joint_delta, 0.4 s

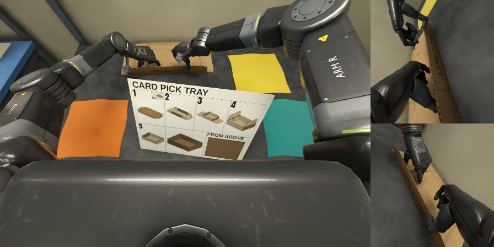R joints 96 8 -130 67 83 -15 36, 608 26 58, 9 8 -99, 76 64 12, 28, tips 15 17 107, 16 77 107, 6 43 74, -10 41 66, -21 39 60. L joints 66 32 -76 55 100 -45 -72, 634 193 16, 30 7 -95, -27 96 -1, 63, tips 18 9 122, 16 -96 126, 6 -44 75, -10 -40 66, -22 -39 60. Torso joints 326. Base. Head 0 66. Camera 60 1 573, 39 0 -92, 0 -100 0

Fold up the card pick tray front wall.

R499501501498506501490499t498499499i500500500m500500499r500500500l500500500 L509458526400531452396501t498503501i502505501m500500500r500499500l500500500 B500500500
